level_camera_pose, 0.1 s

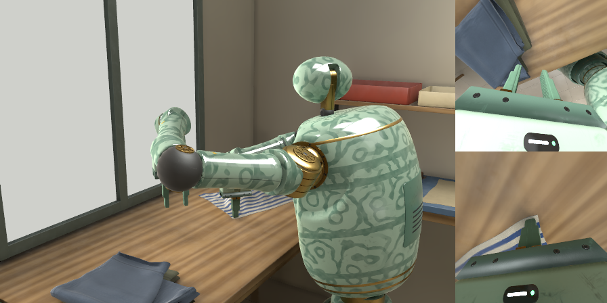R 25 672 1688, -1 100 0, -96 -1 -29, 0. L -140 448 1216, 1 100 -1, 96 -1 27, 40. Base. Camera 685, 0 25 97, 100 1 0
R506668672499600500404499471000 L465612554501600499596499527040 B500500500

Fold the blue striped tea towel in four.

R503669665500600500404500473000
